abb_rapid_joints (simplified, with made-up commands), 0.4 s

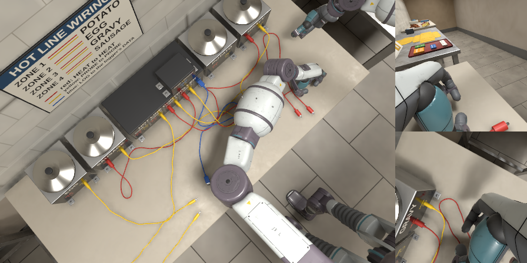R joints 82 74 -74 96 -78 61 -68, 689 -406 138, 21 87 -45, 4 -47 -88, 14, tips 24 34 133, 26 83 135, 9 54 93. L joints 86 2 -90 76 -70 58 147, 501 -334 47, -41 0 -91, 18 98 -8, 15, tips 24 -33 133, 26 -83 135, 9 -54 93. Torso joints 501. Base. Camera 558 249 1260, 13 -12 -98, -73 -68 -2
T_ROB_R: MoveAbsJ [82.3,74.3,-74.0,96.0,-77.9,61.2,-67.8], v10, fine, tool0;
T_ROB_R: g_MoveTo 14.0;
T_ROB_R: Set_thumb [24.2,33.9,133.4];
T_ROB_R: Set_index [25.6,82.6,135.4];
T_ROB_R: Set_middle [8.6,53.9,92.5];
T_ROB_L: MoveAbsJ [86.3,2.0,-90.0,76.0,-70.3,57.7,146.9], v10, fine, tool0;
T_ROB_L: g_MoveTo 14.5;
T_ROB_L: Set_thumb [23.8,-33.5,133.3];
T_ROB_L: Set_index [25.9,-83.0,135.1];
T_ROB_L: Set_middle [9.0,-53.8,92.6];
Set_torso [500.6];
Set_base [0.0,0.0,0.0];

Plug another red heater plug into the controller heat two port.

T_ROB_R: MoveAbsJ [82.2,74.4,-74.0,96.0,-77.7,61.1,-68.0], v150, fine, tool0;
T_ROB_R: g_MoveTo 13.9;
T_ROB_R: Set_thumb [24.1,34.0,133.5];
T_ROB_R: Set_index [25.5,82.5,135.4];
T_ROB_R: Set_middle [8.6,54.0,92.2];
T_ROB_L: MoveAbsJ [86.3,1.9,-90.0,75.9,-70.3,57.6,146.9], v150, fine, tool0;
T_ROB_L: g_MoveTo 14.7;
T_ROB_L: Set_thumb [24.0,-33.1,133.5];
T_ROB_L: Set_index [25.7,-83.1,134.7];
T_ROB_L: Set_middle [9.0,-53.9,92.0];
Set_base [3.4,43.4,0.0];
